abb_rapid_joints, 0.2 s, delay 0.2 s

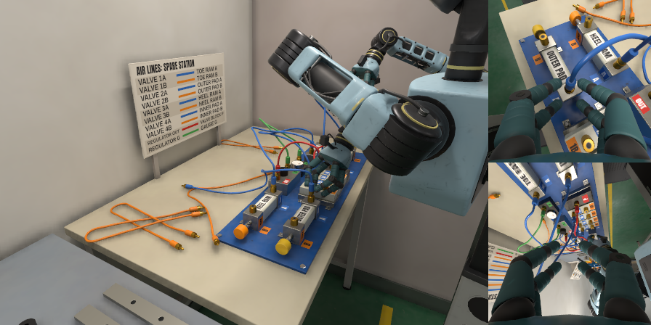R joints 84 84 -59 117 -51 83 49, 394 -231 289, 11 64 -76, -98 17 0, 26, tips 18 -21 131, 19 21 131, -19 21 131, -19 -21 131. L joints 117 -4 -118 116 -71 93 94, 304 87 93, 14 63 -76, 98 -21 0, 21, tips 18 18 131, 19 -18 130, -19 -19 130, -19 19 131. Torso joints 699. Base. Camera -84 741 495, 66 -64 -40, -70 -71 -2
T_ROB_R: MoveAbsJ [84.2,84.3,-59.1,117.0,-51.1,82.6,48.7], vmax, fine, tool0;
T_ROB_R: g_MoveTo 25.9;
T_ROB_R: Set_thumb [18.2,-20.9,131.2];
T_ROB_R: Set_index [18.6,21.2,131.2];
T_ROB_R: Set_middle [-18.6,20.8,130.9];
T_ROB_R: Set_ring [-18.6,-20.9,131.3];
T_ROB_L: MoveAbsJ [117.1,-3.6,-118.4,115.7,-71.3,93.1,93.8], vmax, fine, tool0;
T_ROB_L: g_MoveTo 20.6;
T_ROB_L: Set_thumb [18.3,18.3,130.7];
T_ROB_L: Set_index [18.6,-18.5,130.4];
T_ROB_L: Set_middle [-18.6,-19.0,130.4];
T_ROB_L: Set_ring [-18.6,18.5,130.9];
Set_torso [698.9];
Set_base [0.0,0.0,0.0];

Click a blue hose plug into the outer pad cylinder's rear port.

T_ROB_R: MoveAbsJ [84.2,84.2,-59.1,117.0,-51.1,82.6,48.7], vmax, fine, tool0;
T_ROB_R: g_MoveTo 26.4;
T_ROB_R: Set_middle [-18.6,20.3,130.8];
T_ROB_R: Set_ring [-18.6,-21.1,131.4];
T_ROB_L: MoveAbsJ [117.1,-3.3,-118.6,115.8,-71.4,92.9,93.7], vmax, fine, tool0;
T_ROB_L: g_MoveTo 16.6;
T_ROB_L: Set_thumb [18.3,14.3,130.7];
T_ROB_L: Set_index [18.6,-15.5,130.4];
T_ROB_L: Set_middle [-18.6,-16.0,130.4];
T_ROB_L: Set_ring [-18.6,13.5,130.9];
Set_base [-0.1,0.0,0.0];
